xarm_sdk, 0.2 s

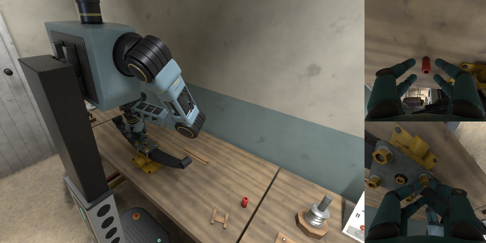R 195 58 150, 19 15 -97, -62 79 0, 10, tips 17 -13 130, 19 13 130, -19 5 127, -19 -4 127. L 284 210 69, -29 -5 -96, 17 -99 0, 36, tips 19 26 131, 19 -26 131, -19 -26 131, -19 25 131. Base. Camera -245 -627 740, 64 56 -52, 66 -75 2
right.set_servo_cartesian([195.1, 58.1, 150.5, 179.8, 14.2, -141.9])
right.set_gripper_position(79)
right.move_thumb(17.0, -13.0, 129.6)
right.move_index(18.6, 13.5, 130.2)
right.move_middle(-18.6, 5.4, 127.2)
right.move_ring(-18.6, -4.2, 127.1)
left.set_servo_cartesian([284.4, 209.9, 68.8, -180.0, 17.2, 9.9])
left.set_gripper_position(275)
left.move_thumb(18.6, 26.2, 131.4)
left.move_index(18.6, -26.1, 130.8)
left.move_middle(-18.6, -25.6, 130.9)
left.move_ring(-18.6, 25.4, 130.6)
base.move(0.0, 0.0, 0.0)

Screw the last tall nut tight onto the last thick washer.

right.set_servo_cartesian([194.1, 57.7, 151.1, 179.9, 14.1, -142.4])
right.set_gripper_position(0)
right.move_thumb(18.3, 11.8, 115.8)
right.move_index(18.6, -23.5, 105.2)
right.move_middle(-18.6, -22.5, 107.1)
right.move_ring(-18.6, 23.6, 106.3)
left.set_servo_cartesian([284.2, 209.7, 69.0, -179.9, 17.2, 9.9])
left.move_thumb(18.6, 26.1, 131.4)
left.move_index(18.6, -26.3, 130.6)
left.move_middle(-18.6, -25.7, 131.3)
left.move_ring(-18.6, 25.0, 130.3)
base.move(0.0, -0.2, 0.0)
